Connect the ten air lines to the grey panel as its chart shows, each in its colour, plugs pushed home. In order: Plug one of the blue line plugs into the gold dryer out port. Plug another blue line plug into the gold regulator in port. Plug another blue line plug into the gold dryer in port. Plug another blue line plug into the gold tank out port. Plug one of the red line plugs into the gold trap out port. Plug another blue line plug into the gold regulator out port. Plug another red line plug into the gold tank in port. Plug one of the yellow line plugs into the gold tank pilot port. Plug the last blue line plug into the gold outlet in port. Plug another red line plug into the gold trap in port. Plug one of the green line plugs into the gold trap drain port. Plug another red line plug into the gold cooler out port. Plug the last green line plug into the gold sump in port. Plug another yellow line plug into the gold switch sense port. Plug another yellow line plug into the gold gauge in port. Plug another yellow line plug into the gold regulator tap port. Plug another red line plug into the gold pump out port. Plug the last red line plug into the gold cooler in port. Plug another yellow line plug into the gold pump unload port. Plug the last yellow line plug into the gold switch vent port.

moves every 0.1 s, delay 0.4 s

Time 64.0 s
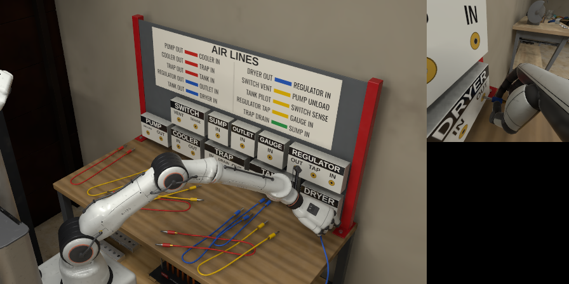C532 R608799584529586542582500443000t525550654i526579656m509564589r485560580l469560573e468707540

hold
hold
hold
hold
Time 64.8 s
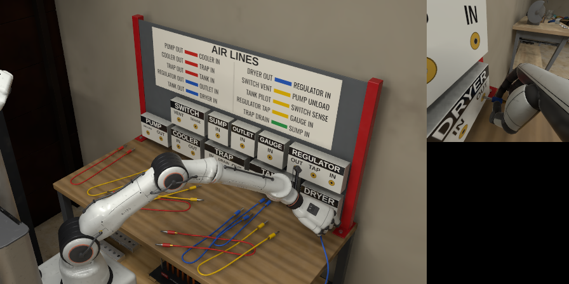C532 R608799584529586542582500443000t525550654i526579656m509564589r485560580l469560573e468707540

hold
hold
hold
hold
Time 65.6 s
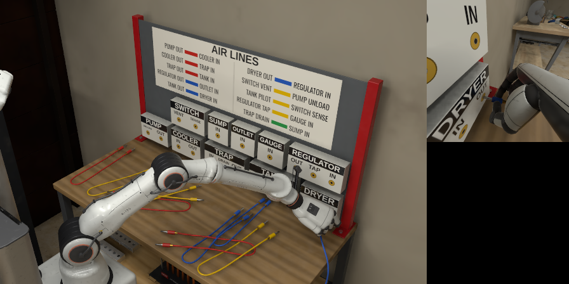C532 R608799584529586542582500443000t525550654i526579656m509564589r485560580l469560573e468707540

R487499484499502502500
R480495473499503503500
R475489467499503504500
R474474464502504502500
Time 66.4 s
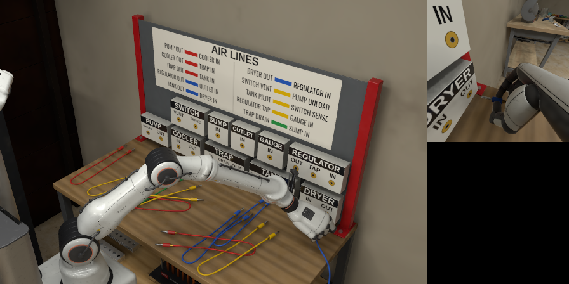C532 R600797574528587540580503440000t524550654i526579656m509564589r485560580l469560573e463699536

R484438477513505491500
R484438480513504489500
R483436484512503489500
R482437489510502489500
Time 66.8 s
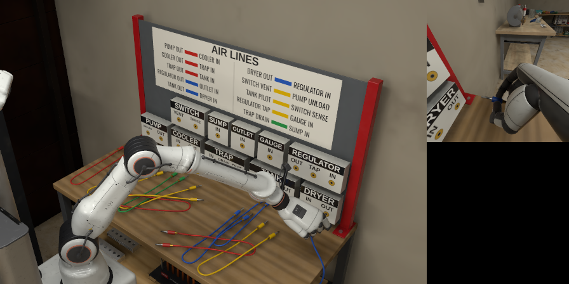C532 R592776560537580547575504434000t524550654i526579656m509564589r485560580l469560573e449683527

R482437492508502490500
R480438496506502491500
R479437500504501492500
R479437503502501493500
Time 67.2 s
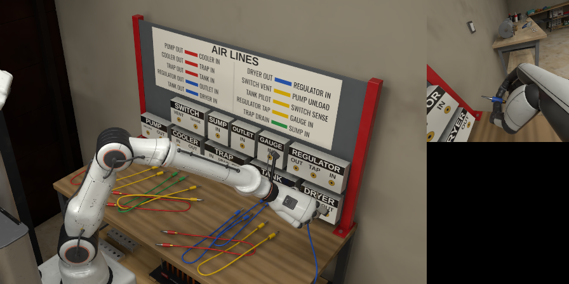C532 R587748552552563558572505431000t524550654i526579656m509564589r485560580l469560573e431673520

R479437505501501494500
R477436507500501494500
R476436508500501495500
R476436509500501496500
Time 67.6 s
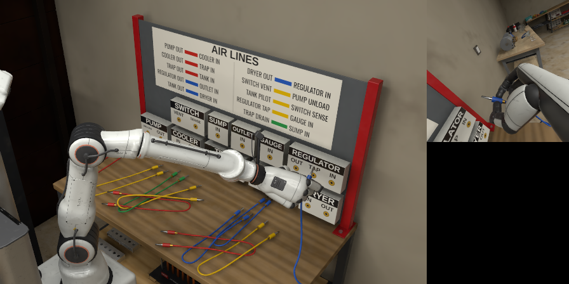C532 R580724549561550562570503429000t524550654i526579656m509564589r485560580l469560573e415668517

R476437509499500496500
R475436509499500496500
R474436508499500496500
R474438507499500496500
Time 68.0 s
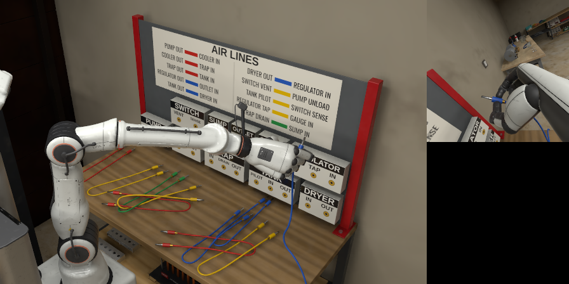C532 R570692551567542561569496427000t524550654i526579656m509564589r485560580l469560573e401666516

R473438505499499496500
R472438503500499495500
R474442498501501494500
R479453493501502494500
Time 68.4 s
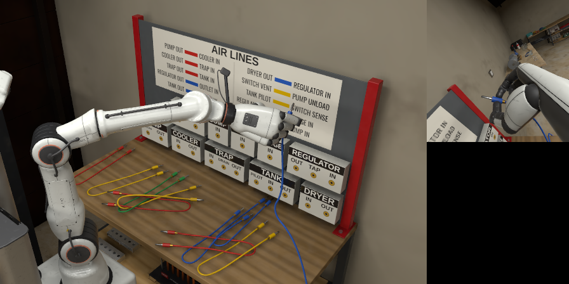C532 R561668554570539560567492426000t524550654i526579656m509564589r485560580l469560573e392666514

R486467489500502496500
R494484492500501498500
R499495497
hold
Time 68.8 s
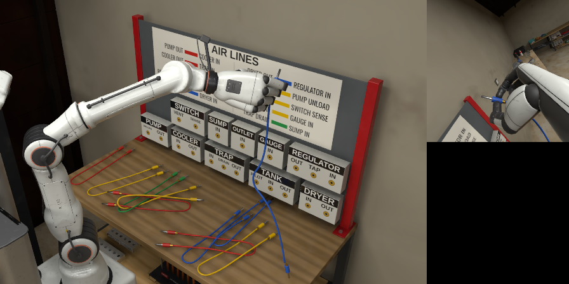C532 R548638556573534559566487426000t524550654i526579656m509564589r485560580l469560573e388667512

hold
hold
hold
hold
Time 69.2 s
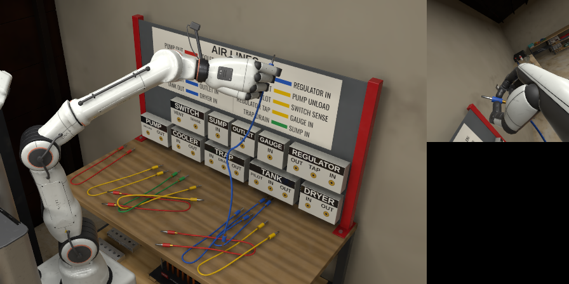C532 R544629553575531558564485425000t525550654i526579656m509564589r485560580l469560573e386667512

R500500500
hold
hold
hold
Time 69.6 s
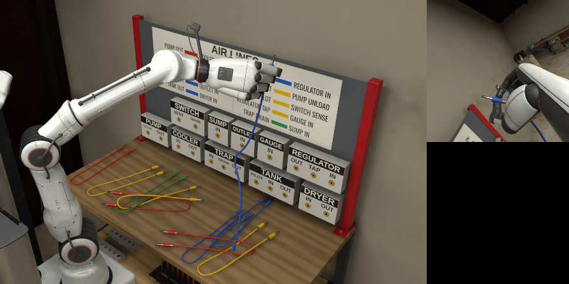C532 R545629553575531558564484425000t525550654i526579656m509564589r485560580l469560573e386667512

hold
hold
R493500507500498500500
R486501516500496500500
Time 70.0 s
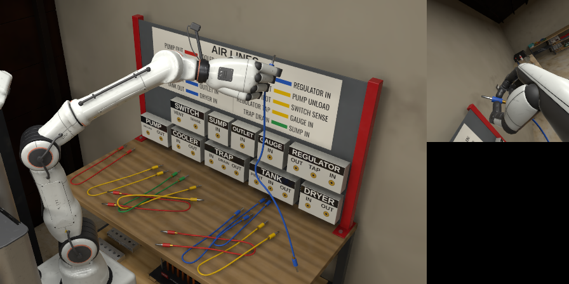C532 R545629553575531558564484425001t525550654i526579656m509564589r485560580l469560573e386667512

R478501526500494500500
R472502533500492500500
R469502537500491500500
R467503539499489500500
